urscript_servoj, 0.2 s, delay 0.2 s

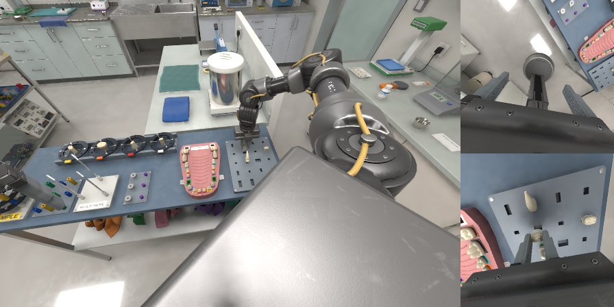R joints 80 66 -110 93 -61 -6 -25, 434 -512 68, 0 0 -100, -61 -79 -1, 22. L joints 138 20 -100 126 -67 40 -160, 371 112 463, 0 0 -100, 0 -100 0, 110. Torso joints 911. Base. Head -47 52. Camera 102 -56 717, 43 -45 -78, -73 -69 0
servoj([1.3889, 1.1496, -1.9179, 1.6284, -1.0567, -0.1016, -0.4447]) # right
rq_move(205) # right
servoj([2.4048, 0.3423, -1.7470, 2.1905, -1.1657, 0.6969, -2.7866]) # left
rq_move(0) # left
set_torso([0.911])
set_base([0.000, 0.000, 0.0000])
set_head([-0.8134, 0.9010])

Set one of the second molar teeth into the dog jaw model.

servoj([1.4635, 0.9988, -1.8584, 1.5696, -1.1917, -0.0544, -0.3408]) # right
rq_move(255) # right
servoj([2.4036, 0.3430, -1.7499, 2.1869, -1.1669, 0.6962, -2.7924]) # left
set_base([0.000, 0.000, 0.0003])
